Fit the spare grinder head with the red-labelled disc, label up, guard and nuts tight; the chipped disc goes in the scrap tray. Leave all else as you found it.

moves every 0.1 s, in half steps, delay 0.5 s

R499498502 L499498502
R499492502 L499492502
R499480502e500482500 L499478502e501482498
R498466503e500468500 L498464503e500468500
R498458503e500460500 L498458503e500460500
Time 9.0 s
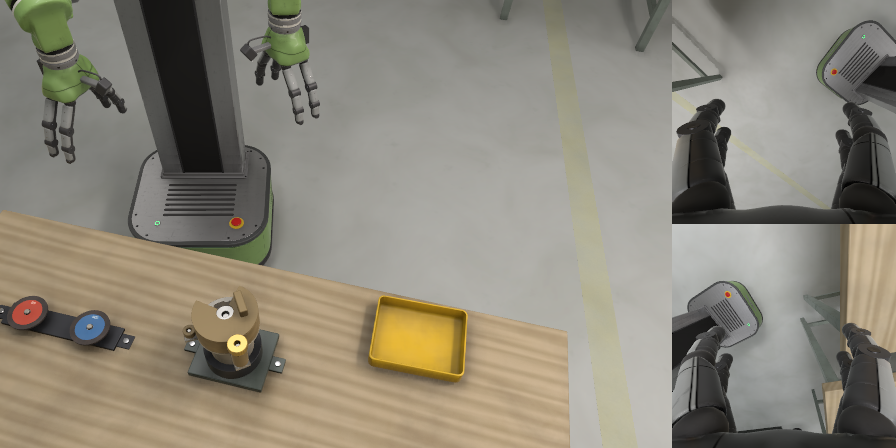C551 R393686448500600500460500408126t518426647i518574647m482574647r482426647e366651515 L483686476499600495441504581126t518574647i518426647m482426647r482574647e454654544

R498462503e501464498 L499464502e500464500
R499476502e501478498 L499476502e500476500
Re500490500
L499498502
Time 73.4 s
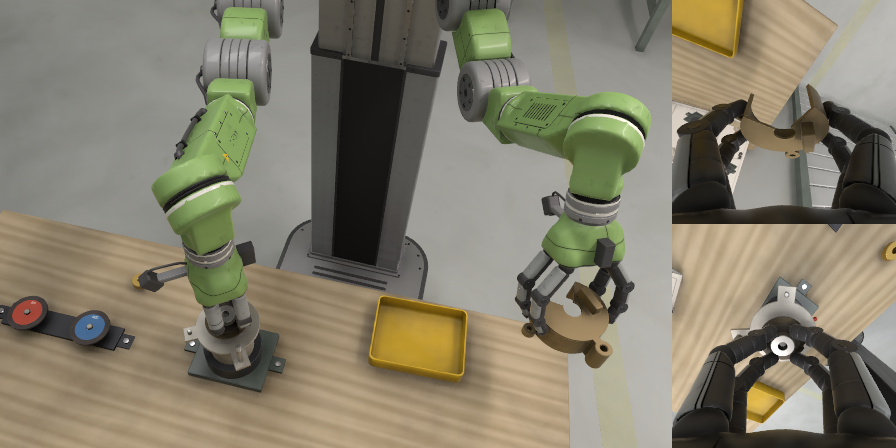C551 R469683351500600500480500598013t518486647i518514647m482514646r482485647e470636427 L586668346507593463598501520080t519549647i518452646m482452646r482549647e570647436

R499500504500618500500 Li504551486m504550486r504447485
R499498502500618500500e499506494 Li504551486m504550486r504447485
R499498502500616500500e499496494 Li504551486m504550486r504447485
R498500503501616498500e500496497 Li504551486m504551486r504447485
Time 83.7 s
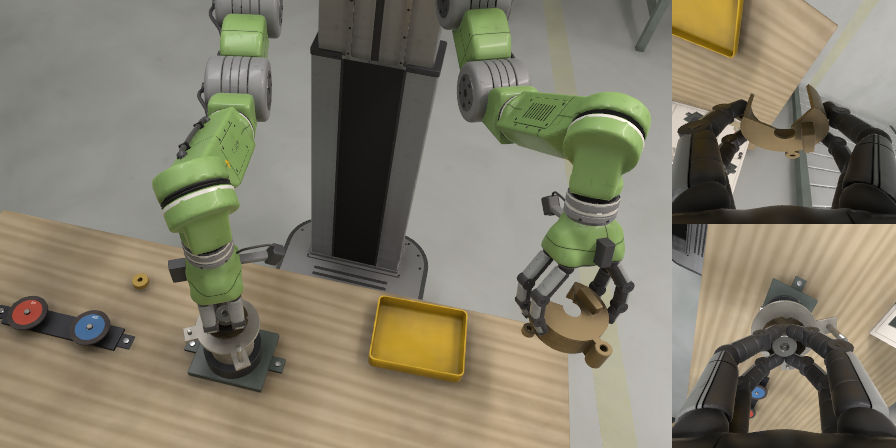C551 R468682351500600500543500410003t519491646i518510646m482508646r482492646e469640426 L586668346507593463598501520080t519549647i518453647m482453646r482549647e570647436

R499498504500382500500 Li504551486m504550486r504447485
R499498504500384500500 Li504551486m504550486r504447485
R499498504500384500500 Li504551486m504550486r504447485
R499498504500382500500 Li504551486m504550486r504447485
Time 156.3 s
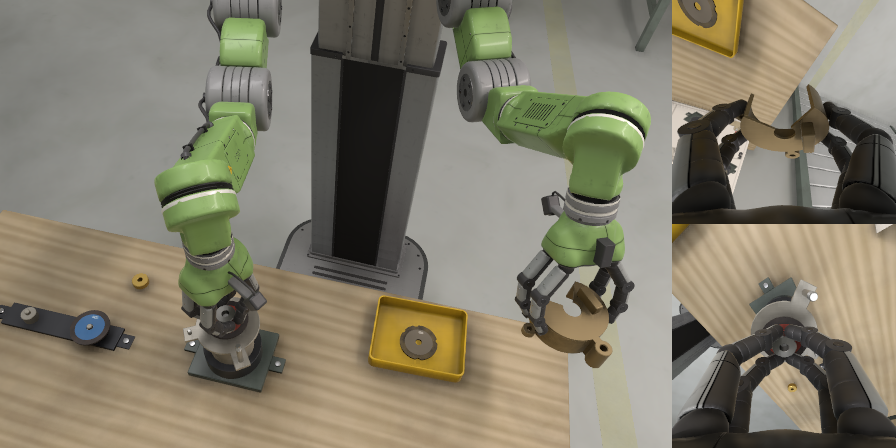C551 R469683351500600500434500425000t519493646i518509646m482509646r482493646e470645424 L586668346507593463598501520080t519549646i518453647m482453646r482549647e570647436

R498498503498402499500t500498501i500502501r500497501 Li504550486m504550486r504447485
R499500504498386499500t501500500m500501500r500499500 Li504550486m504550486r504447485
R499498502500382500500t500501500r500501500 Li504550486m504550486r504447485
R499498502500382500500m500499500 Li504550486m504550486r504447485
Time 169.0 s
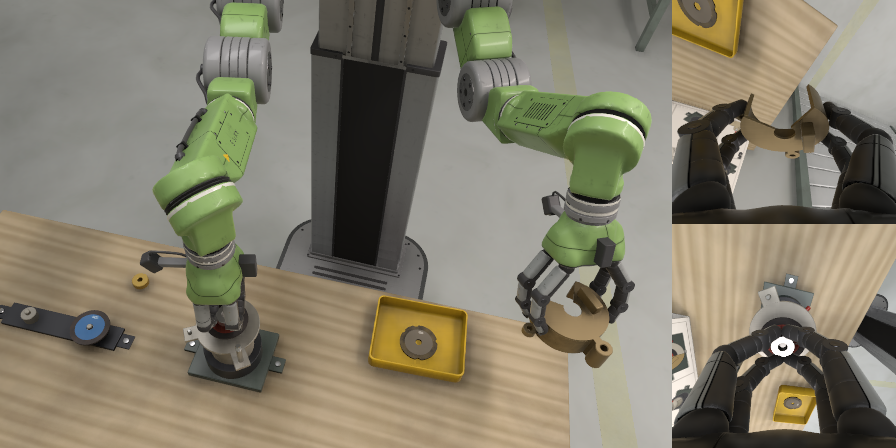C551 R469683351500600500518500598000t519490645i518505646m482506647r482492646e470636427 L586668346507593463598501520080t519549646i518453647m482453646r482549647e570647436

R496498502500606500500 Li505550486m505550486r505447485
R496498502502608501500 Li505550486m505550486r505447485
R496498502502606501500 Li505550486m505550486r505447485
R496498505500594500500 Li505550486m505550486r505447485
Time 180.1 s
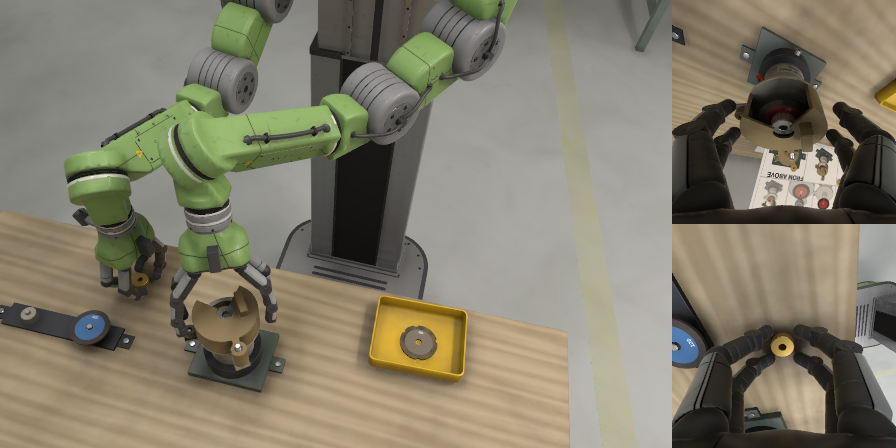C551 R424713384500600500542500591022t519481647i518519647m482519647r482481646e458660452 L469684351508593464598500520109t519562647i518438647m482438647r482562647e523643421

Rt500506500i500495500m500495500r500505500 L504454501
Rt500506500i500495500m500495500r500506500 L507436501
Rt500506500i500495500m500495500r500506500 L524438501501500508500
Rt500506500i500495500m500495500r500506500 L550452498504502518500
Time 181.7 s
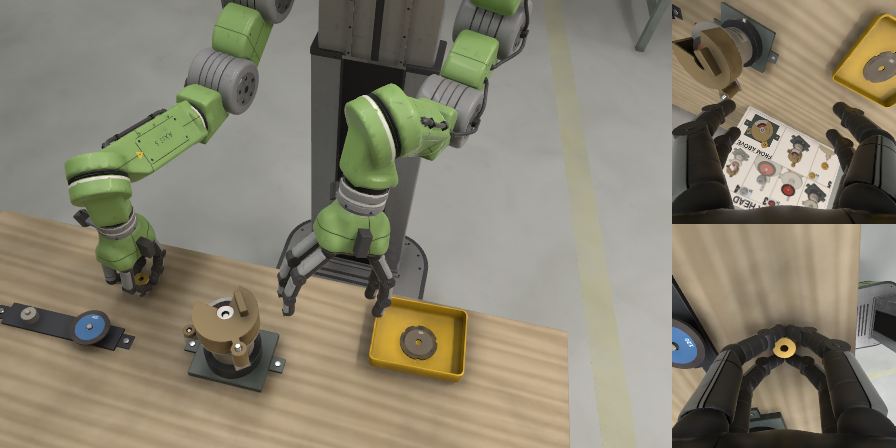C551 R425713383500600500542500591000t519495647i518508646m482509646r482493646e458660452 L512668348482592465596524516109t519562647i518438647m482438647r482562647e554652429

L543500501
L526500500498498496500
L512500501
hold
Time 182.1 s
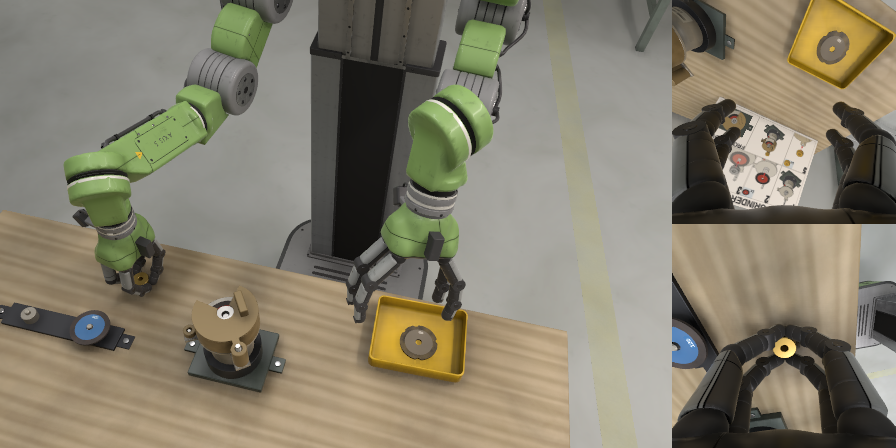C551 R425713383500600500542500591000t519495647i518508646m482509646r482493646e458660452 L534668347489593464597518517109t519562647i518438647m482438647r482562647e560651433

hold
hold
hold
hold
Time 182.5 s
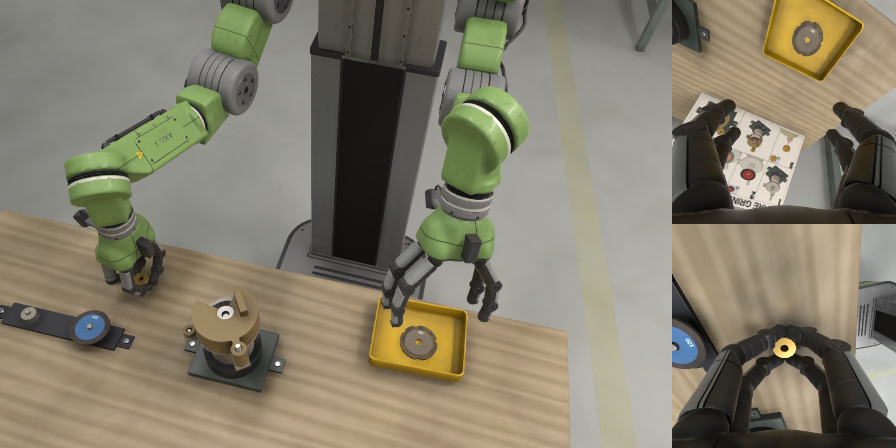C551 R425713383500600500542500591000t519495647i518508646m482509646r482493646e458660452 L542668347492593463597516518109t519562647i518438647m482438647r482562647e562651434

R499498502 L499500502
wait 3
R500486503
R502472501
R507458498496492502500
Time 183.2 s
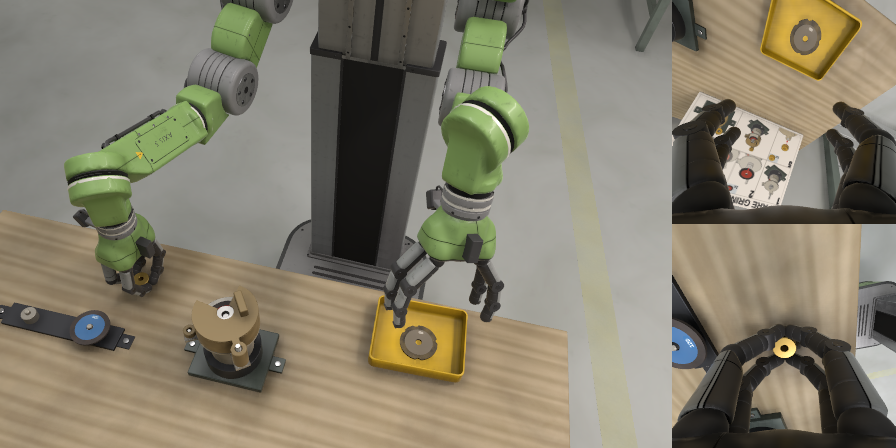C551 R424713383500600500542500591000t519495647i518508646m482509646r482493646e458660452 L542668347492593463597515518109t519562647i518438647m482438647r482562647e562651434

R515448491492482504500
R530440478481462508500
R546434465472442513500
R556426458470430519500
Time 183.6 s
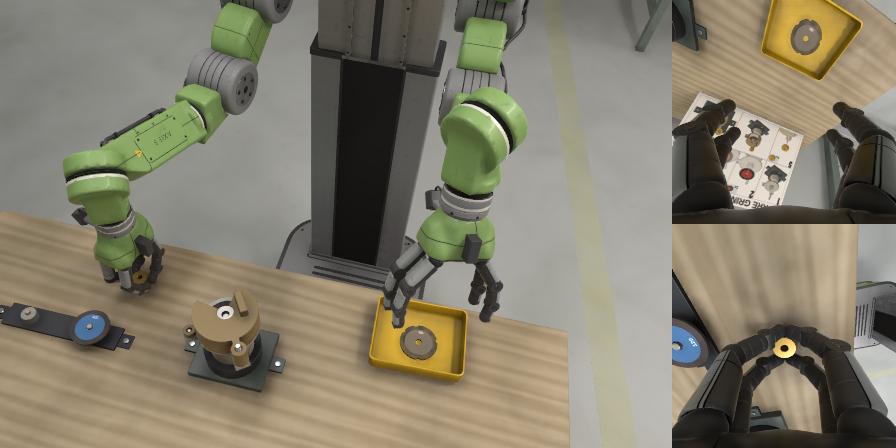C551 R424710383500600500542500591000t519495647i518508646m482509646r482493646e458659452 L542668347492593463597515518109t519562647i518438647m482438647r482562647e562651434

R560420453471424523500
R560418450477422525500
R559418447485424526500
R559418447490424525500
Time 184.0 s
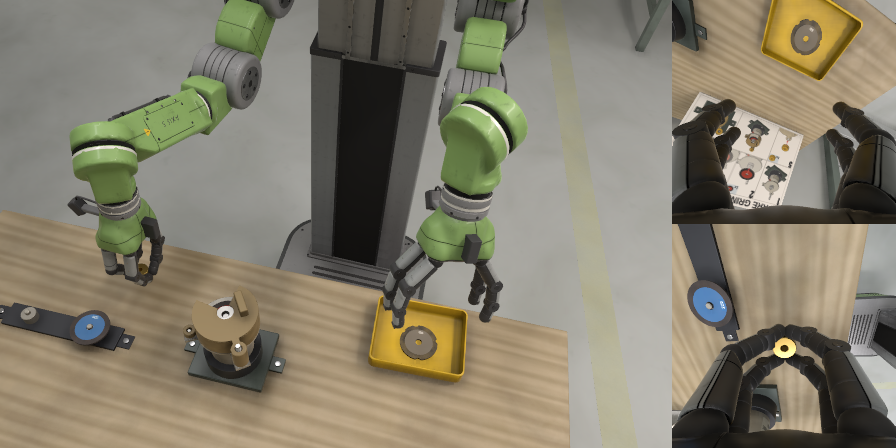C551 R430698378495599486515514598000t519495647i518508646m482509646r482493646e461658455 L542668347492593463597515518109t519562647i518438647m482438647r482562647e561651434

R559420447496422525500
R563424445503420525500
R566434442510418526500
R567454441517414524500
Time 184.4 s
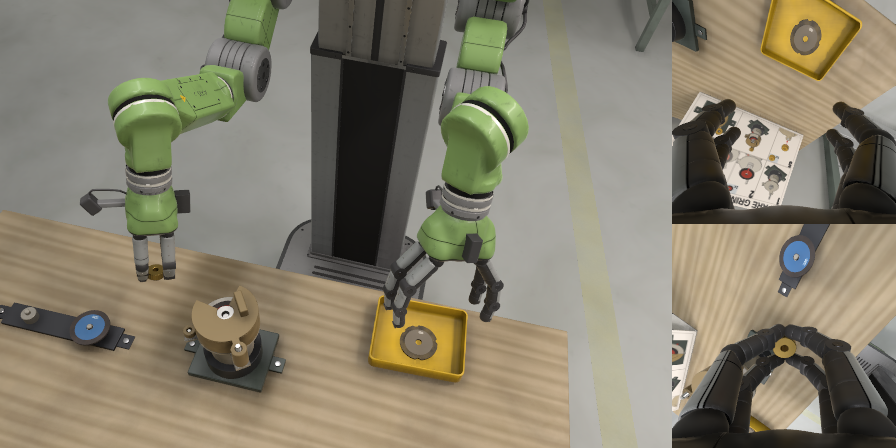C551 R443680366491594466456527586000t519495647i518508646m482509646r482493646e465655455 L542668347492593463597515518109t519562647i518438647m482438647r482562647e561651434

R565480440527414521500
R560506443533420516500
R555522446537426511500
R545528456533438506500
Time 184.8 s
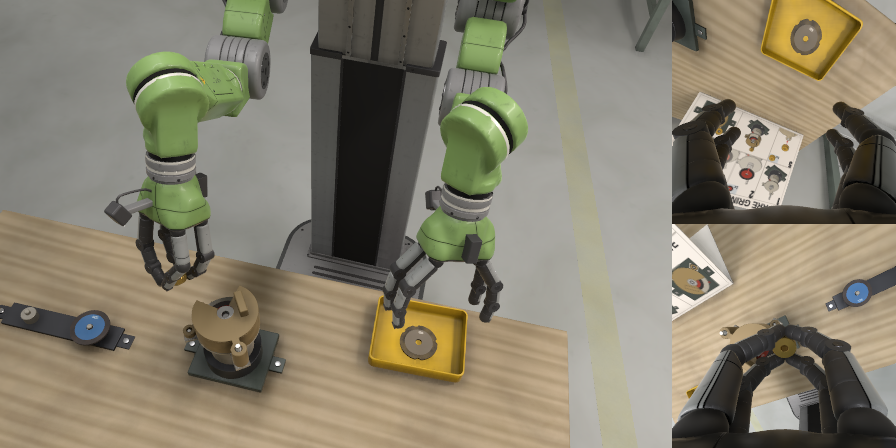C551 R457665354495593464412512545000t519495647i518508646m482509646r482493646e467645443 L542668347492593463597515518109t519562647i518438647m482438647r482562647e561651434

R535526469527452501500
R520530485516470500500
R508532496504486498500
R500530503
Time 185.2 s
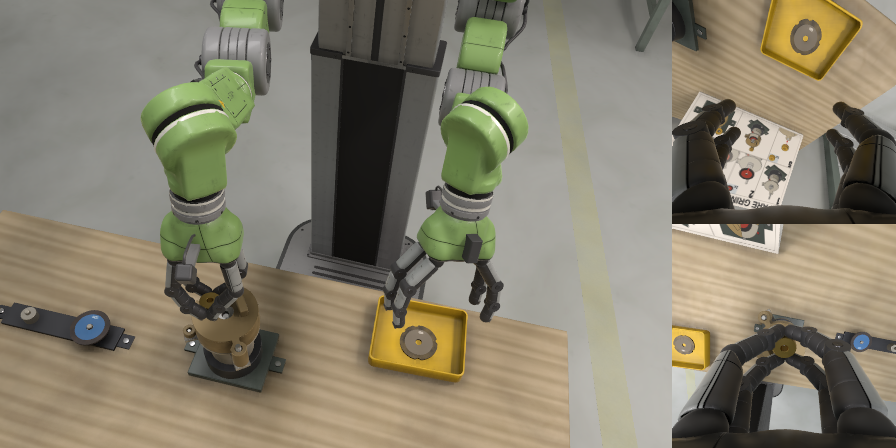C551 R470665341499599486401497487000t519495647i518508646m482509646r482493646e471628423 L542668347492593463597515518109t519562647i518438647m482438647r482562647e562651434

R499522504498500499500
hold
hold
R499500502
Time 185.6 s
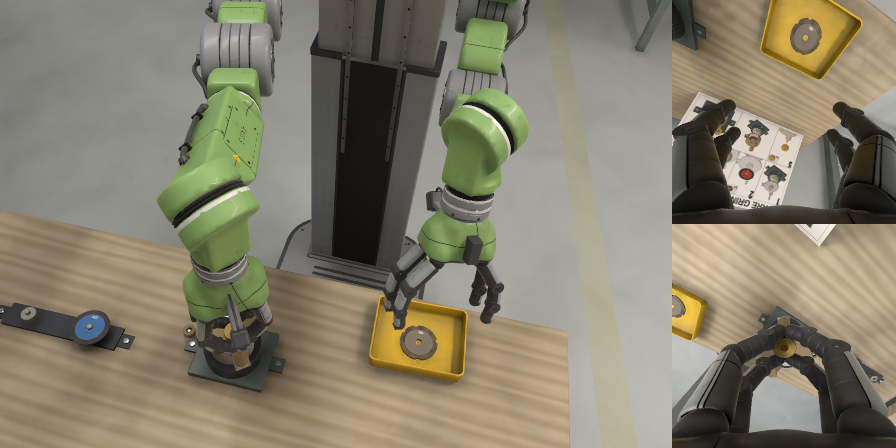C551 R475672337500600500407500462000t519495647i518508646m482509646r482493646e473621413 L542669346492593463597515518109t519562647i518438647m482438647r482562647e562651434

hold
hold
hold
hold
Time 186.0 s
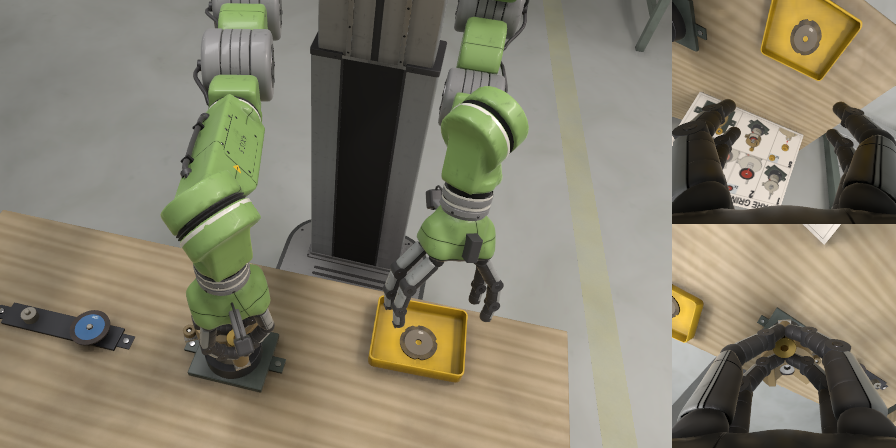C551 R475674337500600500407500462000t519495647i518508646m482509646r482493646e473623414 L542668347492593463597515518109t519562647i518438647m482438647r482562647e562651434

R499498504
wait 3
R498500503
R498502503502500501500
R500506503
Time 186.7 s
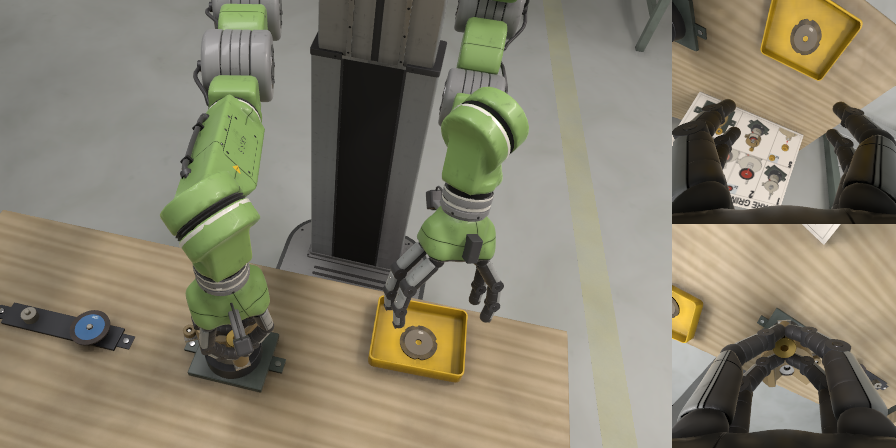C551 R475675337500600499407500462000t519495647i518508646m482509646r482493646e473623414 L542668347492593463597515518109t519562647i518438647m482438647r482562647e562651434

R500508503
R499508502
R499508502
R499506504m500494498
R499496504
hold
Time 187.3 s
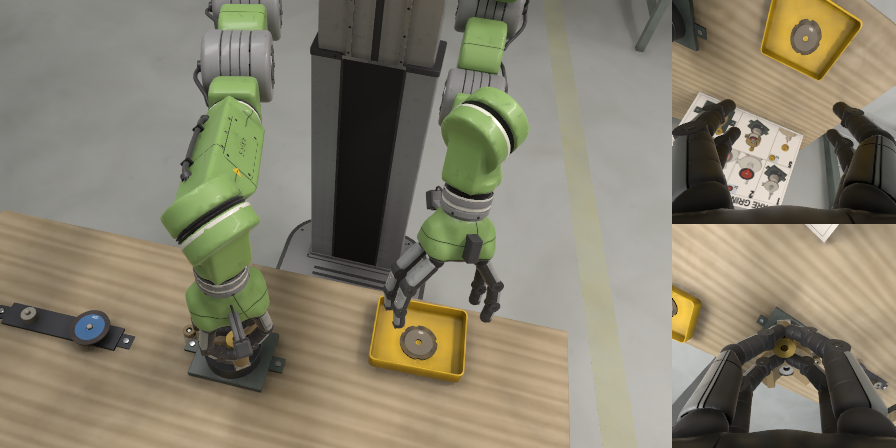C551 R475676337500600500407500463000t519495647i518508646m482509646r482493646e473623414 L542668347492593463597515518109t519562647i518438647m482438647r482562647e562651434

hold
R499498504
hold
hold
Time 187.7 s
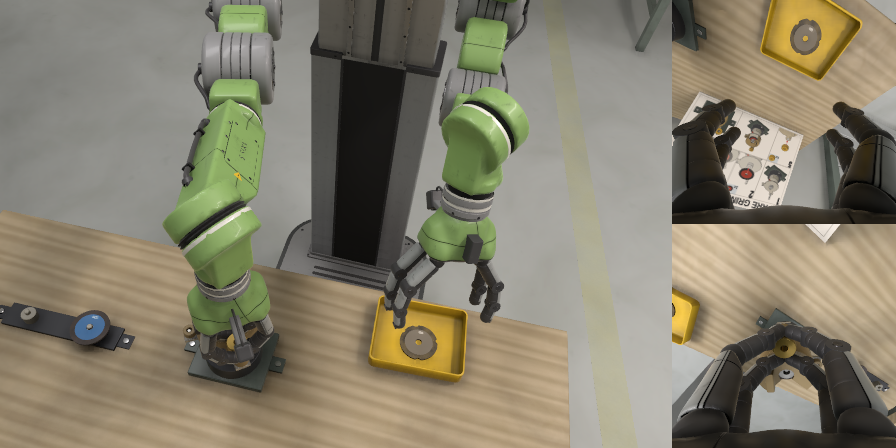C551 R475677337499600500407500462000t519495647i518508646m482508646r482494646e473624414 L542668347492593463597515518109t519562647i518438647m482438647r482562647e562651434

R499498504500548500500
R499498504500598500500i500492497m500493497
R499498504498616499500
R499498504498618499500
R499498504500618500500
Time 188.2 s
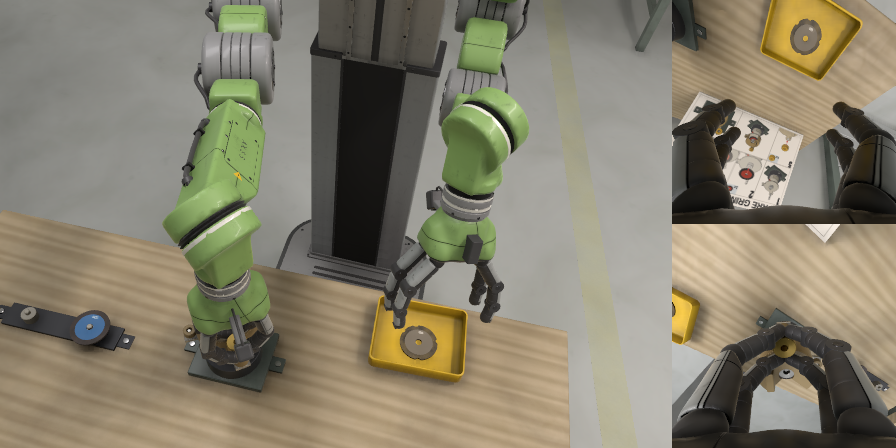C551 R475677337499600500407500462000t519495647i518508646m482508646r482494646e473624414 L542668347492593463597515518109t519562647i518438647m482438647r482562647e562651434

R499498504500618500500
R499498504500618500500
R499498504500618500500
R499498504500618500500
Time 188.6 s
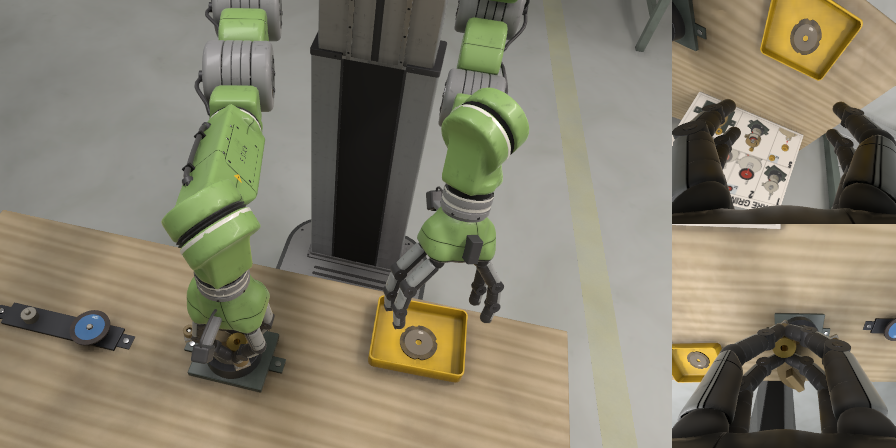C551 R475677337500600500408500539000t519495647i518508646m482508646r482494646e473628413 L542668347492593463597515518109t519562647i518438647m482438647r482562647e562651434

R499498504500618500500
R499498504500618500500
R499498504500618500500
R499498504500616500500
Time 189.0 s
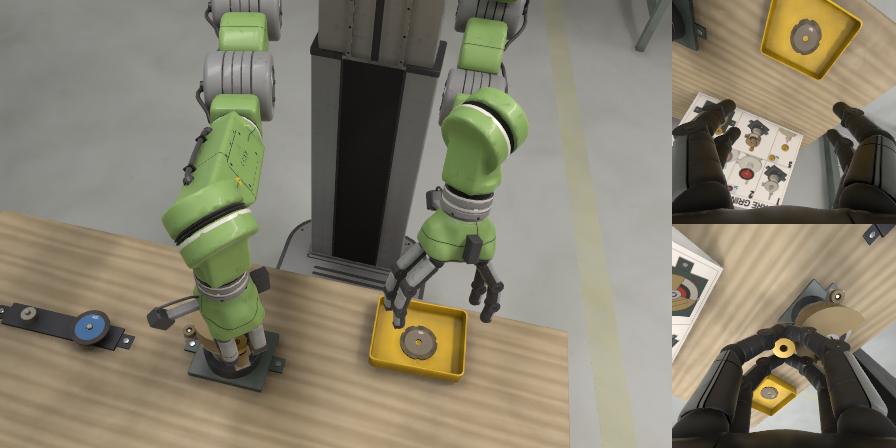C551 R475677337500600500472500596000t519495647i518507646m482507646r482493646e473631412 L542668347492593463597515518109t519562647i518438647m482438647r482562647e562651434

R499498504500616500500
R499498504500618500500
R499498504500618500500
R499498504500618500500
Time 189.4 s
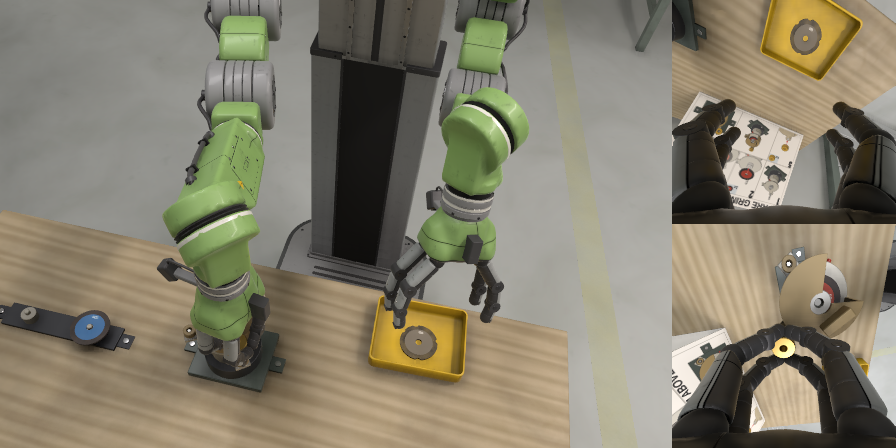C551 R475677337500600500557500582000t519495647i518507646m482507646r482493646e473634412 L542669347492593463597515518109t519562647i518438647m482438647r482562647e562651434

R498498506498618499500
R498498506498616499500
R499498504500616500500
R499498504500618500500t499506497r500506497
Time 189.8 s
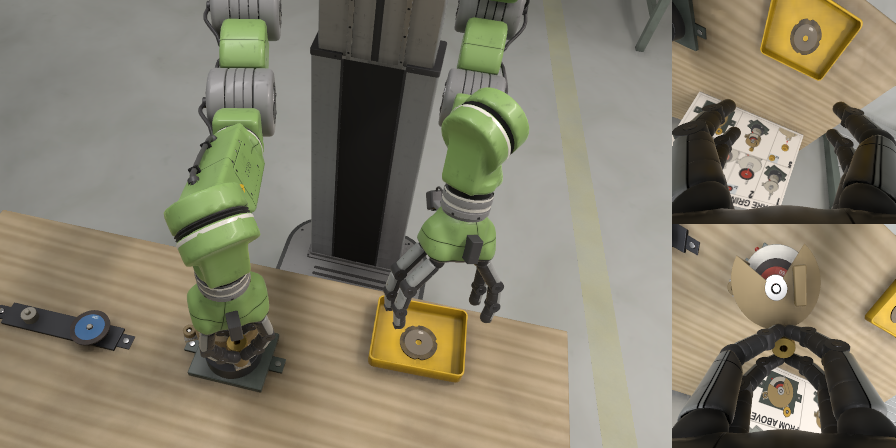C551 R475677337499600500600501509000t519495647i518507646m482507646r482493646e473637411 L542668347492593463597515518109t519562647i518438647m482438647r482562647e562651434

R501498506500618500500
R499498504498618499500
R499498504498618499500
R499498504500618500500
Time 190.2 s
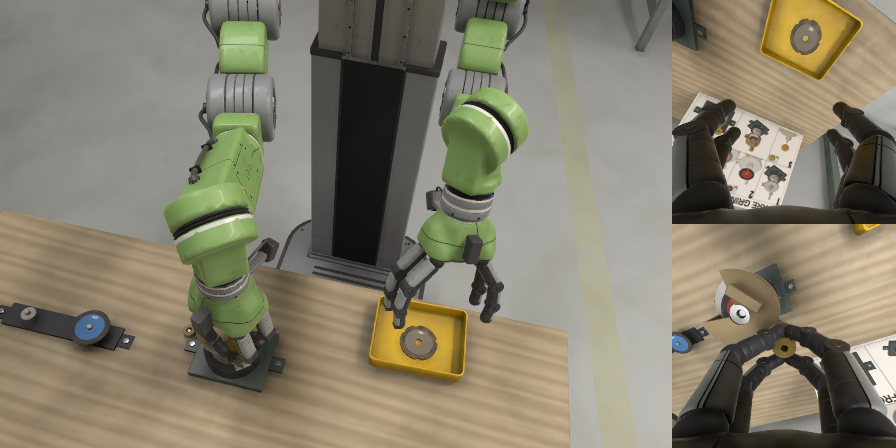C551 R475677337500600500571500429000t519495647i518507646m482508646r482494646e473639410 L542668347492593463597515518109t519562647i518438647m482438647r482562647e562651434

R499498504500610500500
R499498504500568500500
R499498504500524500500
hold
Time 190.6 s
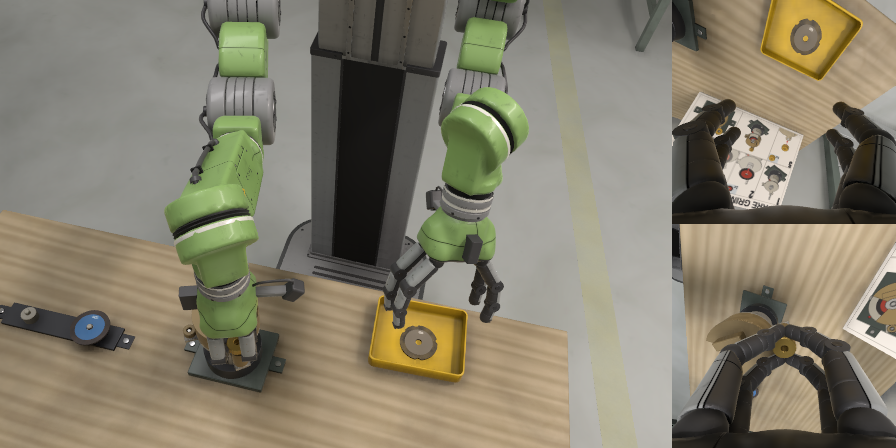C551 R475677337500600500490500401000t519495646i518507646m482508646r482494646e473640410 L542668347492593463597515518109t519562647i518438647m482438647r482562647e562651434

hold
R499498504500498500500t499505498i500493497
R499496504500496500500t499502499i500496498m500497499r500502499
R498496503500496500500t499495499i500502499m500502500r500496500
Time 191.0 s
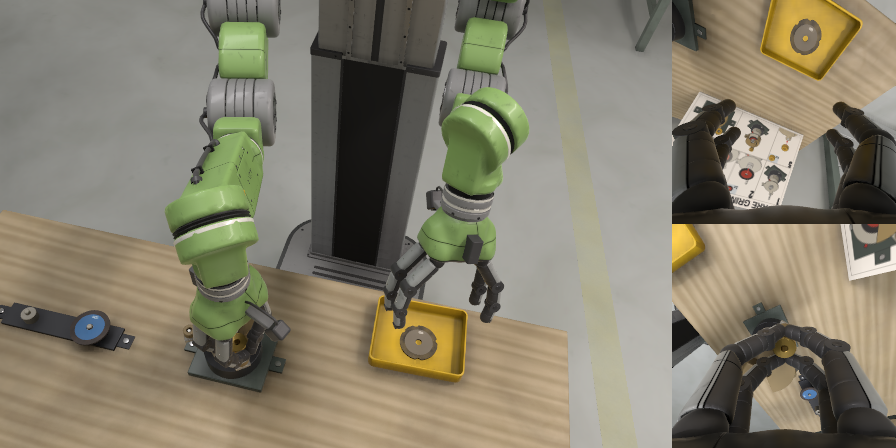C551 R475677337500600500441500419000t519495646i518507646m482508646r482494646e473640410 L542668347492593463597515518109t519562647i518438647m482438647r482562647e562651434

R498494503500488500500t499491500i500506500m500506501r500492501
R499494504500448500500t499491501i500507501m500507501r500492501
R499496504500406500500t500493501i500506501m500506501r500493501
R499498504500388500500t500497500m500503500r500497500
R499498504500384500500t500500499i500501500m500501500r500499500
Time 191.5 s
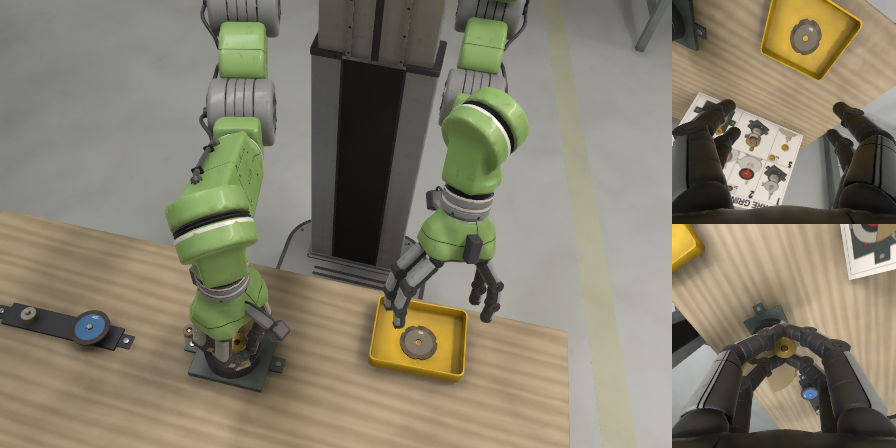C551 R475677337500600500443500418000t519495647i518508646m482508646r482494646e473640410 L542668347492593463597515518109t519562647i518438647m482438647r482562647e562651434

R499498504500382500500t500501500m500499500r500501500
R499498502500382500500t500501500i500499500
R499498502500384500500
R499498504500384500500
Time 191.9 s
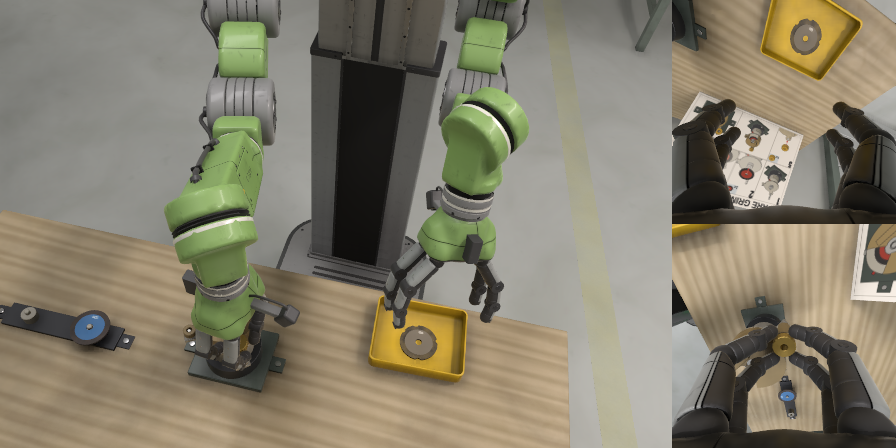C551 R475677337500600500487500401014t518485647i518514647m482515647r482485647e473639410 L542668347492593463597515518109t519562647i518438647m482438647r482562647e562651434

R499498504500384500500
R500498503500384500500
R500498503500384500500
R500498503500382500500
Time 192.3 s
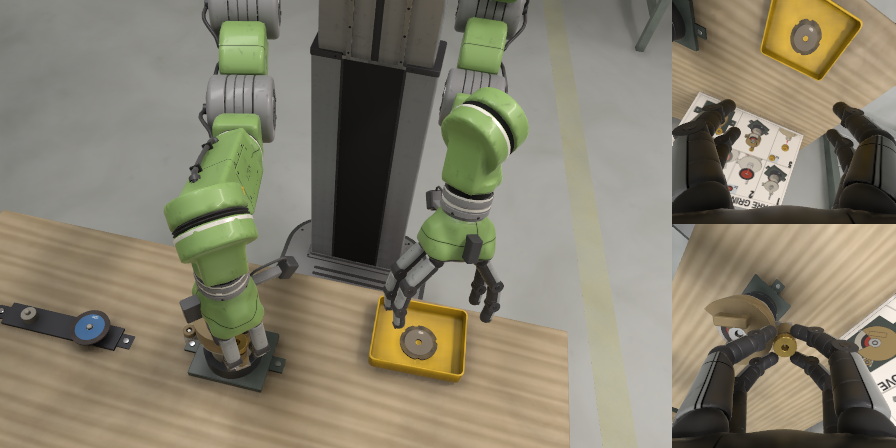C551 R475677337500600500568500427013t518485647i518515647m482514647r482485647e473638410 L542668347492593463597515518109t519562647i518438647m482438647r482562647e562651434

R499498504500382500500
R499496504500384500500
R498498503500384500500
R500498503500384500500
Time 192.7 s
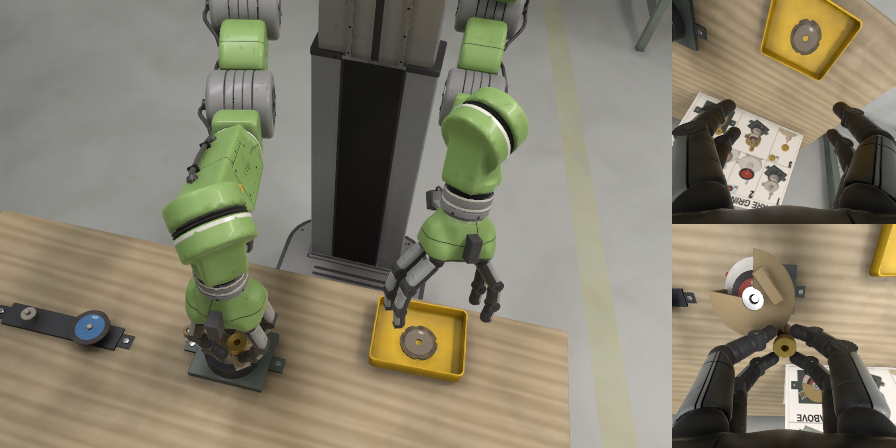C551 R475677337500600500600500505013t518485647i518514647m482514647r482486647e473636411 L542668347492593463597515518109t519562647i518438647m482438647r482562647e562651434

R500498503500384500500
R500498503500384500500
R499498502498384499500
R500498503498384499500
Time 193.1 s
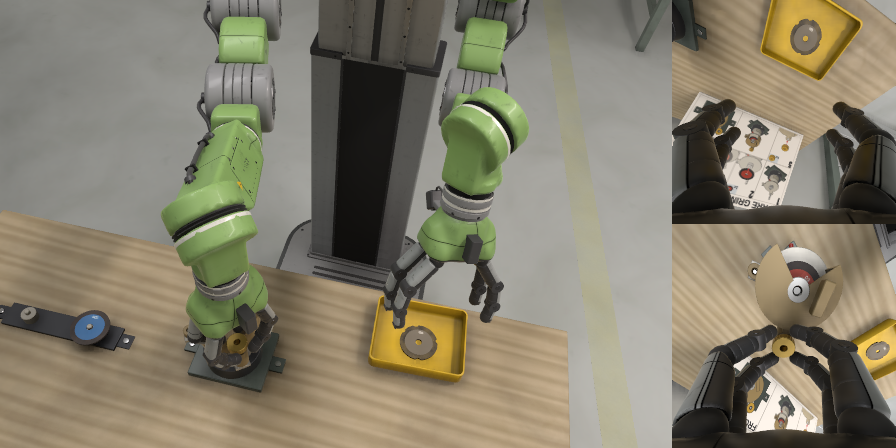C551 R475677337500600500560500580013t518485647i518514647m482514647r482486647e472633411 L542668347492593463597515518109t519562647i518438647m482438647r482562647e562651434

R499498504500384500500
R499498504500382500500
R499498502498382499500
R499498502498384499500
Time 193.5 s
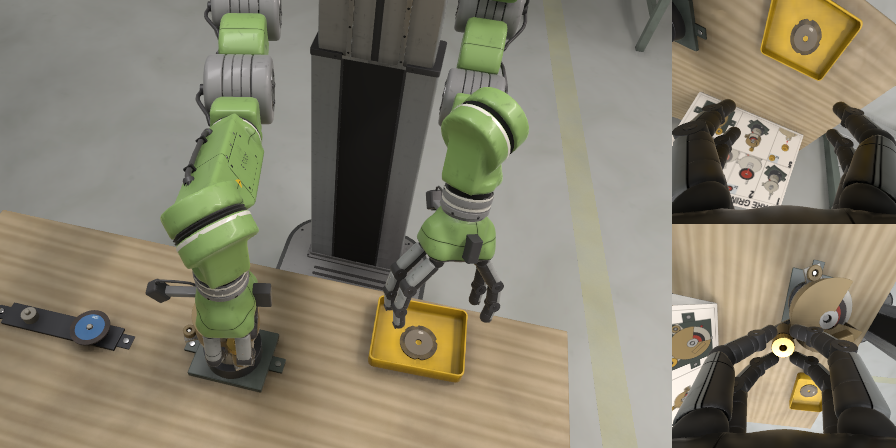C551 R475677337500600501467500594013t518485647i518514647m482514647r482486647e472630412 L542668347492593463597515518109t519562647i518438647m482438647r482562647e562651434

R499498504500384500500
R499500504500392500500
R500498503500432500500
hold
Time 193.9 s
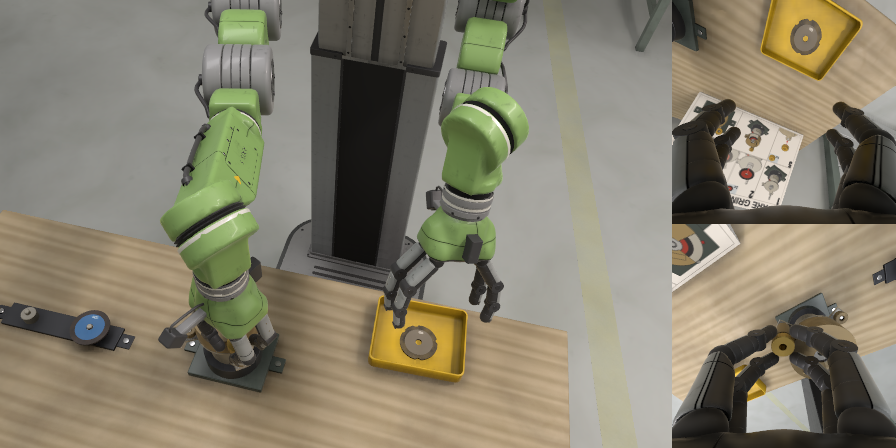C551 R475677337500600501410500545013t518485647i518514647m482514647r482486647e472626413 L542668347492593463597515518109t519562647i518438647m482438647r482562647e562651434

hold
R499500502498500499500
hold
R499498504
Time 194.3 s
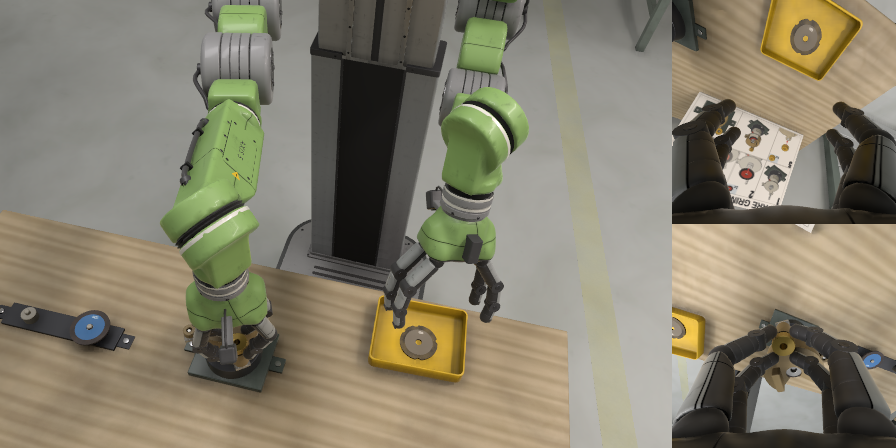C551 R475677337500600501406500466013t518485647i518514647m482514647r482486647e472623413 L542668347492593463597515518109t519562647i518438647m482438647r482562647e562651434

hold
hold
R500498503500502500500t500503500i500497500m500497500r500503500
R500500503500504500500t500505500i500495500m500494500r500505500
